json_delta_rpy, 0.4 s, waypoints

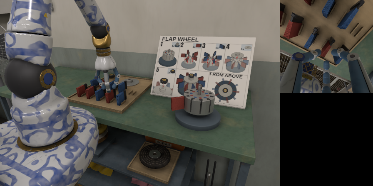R 412 42 82, 2 -1 -100, 6 -100 1, 33, tips 0 -25 147, 21 12 146, -21 12 146. Base. Camera -208 -443 411, 80 42 -43, 45 -89 -5

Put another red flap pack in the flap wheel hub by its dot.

{"arm": {"position": {"x": -0.5, "y": -1.1, "z": -21.9}, "rotation": {"roll": 0.6, "pitch": 0.4, "yaw": -0.5}, "grip": 0.16, "thumb": {"thumb_x": 0.0, "thumb_y": 6.6, "thumb_z": 0.0}, "index": {"index_x": -4.0, "index_y": -2.0, "index_z": 0.0}, "middle": {"middle_x": 3.0, "middle_y": -2.0, "middle_z": 0.0}}, "base": {"forward": 0.1, "left": 0.0, "turn_left": 0.0}}
